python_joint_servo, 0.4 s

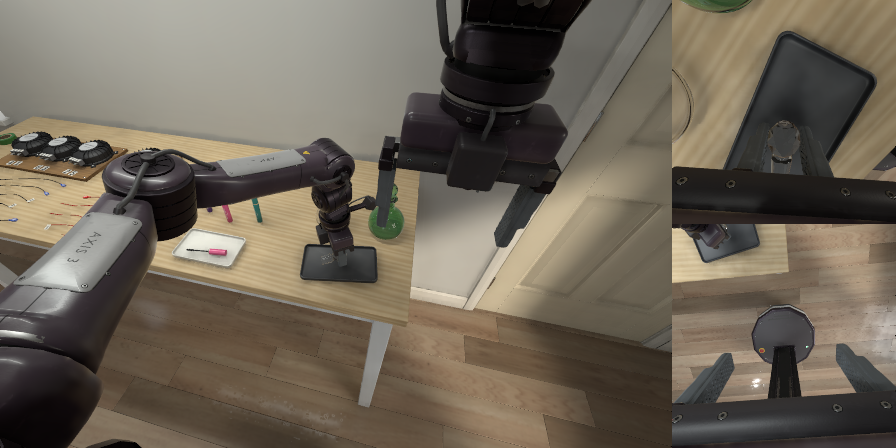R joints 149 18 -105 103 -84 56 170, 375 -34 398, 0 0 -100, 0 -100 0, 110. L joints 86 20 -102 61 -71 4 73, 601 124 25, 4 -8 -100, -86 -51 0, 31. Torso joints 754. Camera 136 20 617, 68 17 -71, 24 -97 0
right.servo_j([2.606, 0.307, -1.832, 1.792, -1.459, 0.969, 2.974])
right.gripper.move(0.110)
left.servo_j([1.493, 0.348, -1.782, 1.065, -1.237, 0.076, 1.267])
left.gripper.move(0.031)
torso.move(0.754)

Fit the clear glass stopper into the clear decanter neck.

right.servo_j([2.609, 0.305, -1.832, 1.789, -1.462, 0.972, 2.971])
left.servo_j([1.613, 0.409, -1.773, 1.188, -1.289, 0.118, 1.339])
left.gripper.move(0.000)
torso.move(0.752)
